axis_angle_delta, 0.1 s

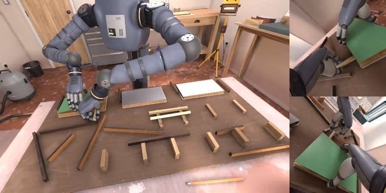R 464 -44 43, 3 -3 -100, 85 53 1, 96, tips 15 -20 118, 21 114 119, 4 114 120, -12 113 118, -28 107 100. L 535 84 45, 0 -1 -100, -53 85 -1, 9, tips 15 -34 125, 24 -57 126, 7 -58 125, -10 -40 66, -22 -39 59. Base. Camera 808 489 482, -70 -35 -63, -40 91 -6

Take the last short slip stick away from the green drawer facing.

right position: 0.0 0.0 0.0; thumb: -0.1 0.2 0.0; index: 0.0 -0.2 0.1; middle: 0.0 0.0 0.0; ring: 0.0 0.0 0.0; little: 0.0 0.1 0.0
left position: 0.4 0.4 0.0; rotation: 0.51 0.84 0.21 0.3; gripper: 0.0; thumb: 0.2 -1.6 -0.6; index: -0.2 0.8 -0.4; middle: -0.1 0.6 -0.4; ring: 0.0 0.0 -0.3; little: 0.1 0.0 -0.3
base: 0.0 0.0 0.0
